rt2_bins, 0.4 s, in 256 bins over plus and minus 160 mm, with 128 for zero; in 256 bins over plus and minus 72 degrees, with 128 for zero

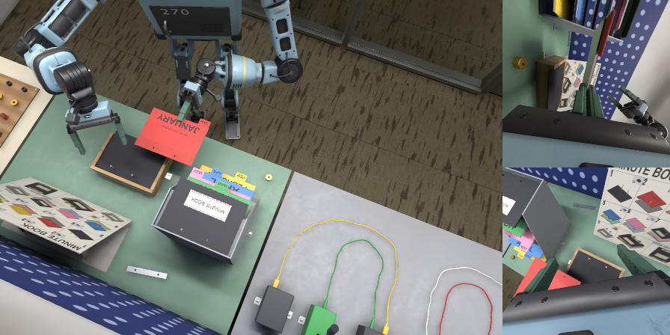R 594 -223 317, 57 15 -81, 26 -96 0, 110. L 426 -35 149, 93 -37 -2, 2 -1 100, 4. Base. Camera 996 189 1324, -32 2 -95, 0 100 2

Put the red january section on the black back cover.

0 128 128 128 128 128 128 0 128 57 117 128 128 128 254 128 128 128
